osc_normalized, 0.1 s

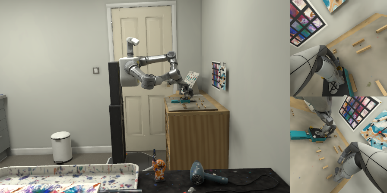R 549 -247 1024, 0 0 -100, 80 59 0, 6, tips 17 35 122, 18 67 124, 7 47 80, -10 44 71. L 627 -30 943, 1 1 -100, -98 -19 -1, 4, tips 17 -37 122, 19 -65 123, 7 -48 68, -11 -47 60. Base. Camera 313 -2492 1437, -5 98 -18, 100 4 -4

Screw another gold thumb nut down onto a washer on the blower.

[0.000, 0.000, 0.000, 0.000, 0.000, 0.000, 0.88, 0.000, 0.000, 0.000, 0.000, 0.000, 0.000, 0.000, 0.000, 0.000, 0.000, 0.000, 0.000, 0.000, 0.000, 0.000, 0.000, 0.000, 0.000, 1.00, 0.000, 0.000, 0.000, 0.000, 0.000, 0.000, 0.000, 0.000, 0.000, 0.000, 0.000, 0.000, 0.000, 0.000, 0.000]
